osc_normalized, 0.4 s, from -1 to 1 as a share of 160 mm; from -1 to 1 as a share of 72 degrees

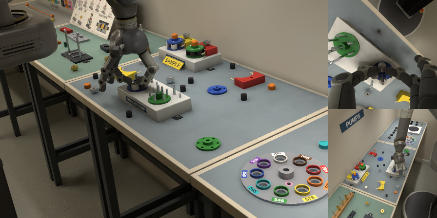R 410 57 64, 0 0 -100, -61 79 0, 14, tips 0 -20 158, 30 94 176, 0 17 160, -30 94 176. Base. Camera -175 -1113 602, 45 78 -44, 84 -54 -10

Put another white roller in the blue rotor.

[0.000, 0.000, 0.000, 0.000, 0.000, 0.000, 0.72, 0.000, -0.025, 0.003, 0.000, 0.089, -0.047, 0.000, 0.031, 0.004, 0.000, 0.096, -0.053, 0.000, 0.000, 0.000]
